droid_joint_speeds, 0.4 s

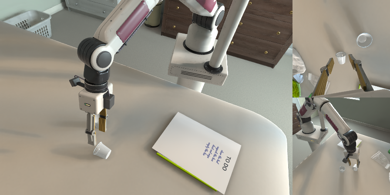R joints -62 52 67 10 48 -119, 321 648 93, 0 27 -96, -8 -96 -27, 58. Camera 113 935 647, 12 -66 -74, -97 -24 6

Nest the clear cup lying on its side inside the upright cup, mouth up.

[0.01, 0.06, -0.04, 0.04, -0.01, 0.03, 0.60]
